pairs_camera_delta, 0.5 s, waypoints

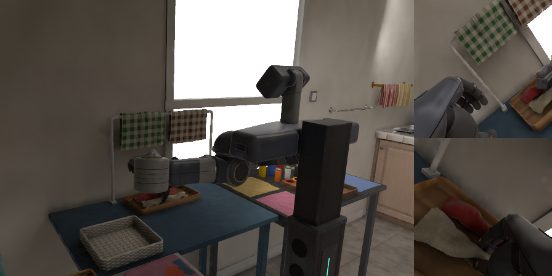R -228 310 1699, -19 91 37, -65 -40 65, 9, tips 15 34 125, 21 58 127, 4 57 125, -13 57 122, -28 59 110. L -271 158 1377, -26 74 63, 37 67 -64, 42, tips 15 -18 124, 21 -75 125, 4 -76 125, -13 -76 121, -28 -77 110. Base. Camera 706, 4 -98 -22

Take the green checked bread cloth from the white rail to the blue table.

R: position x=+3 y=-4 z=-3 rotation rx=-1.4 ry=+0.3 rz=-1.4 grip=+26 thumb thumb_x=+0 thumb_y=-12 thumb_z=+0 index index_x=+0 index_y=+13 index_z=-1 middle middle_x=+0 middle_y=+14 middle_z=+0 ring ring_x=+0 ring_y=+14 ring_z=+0 little little_x=+1 little_y=+14 little_z=+0 | L: position x=+0 y=+0 z=+0 thumb thumb_x=+0 thumb_y=+0 thumb_z=+0 index index_x=+0 index_y=+0 index_z=+0 middle middle_x=+0 middle_y=+0 middle_z=+0 ring ring_x=+0 ring_y=+0 ring_z=+0 little little_x=+0 little_y=+0 little_z=+0 | base forward=+0 left=+0 turn_left=+0.0
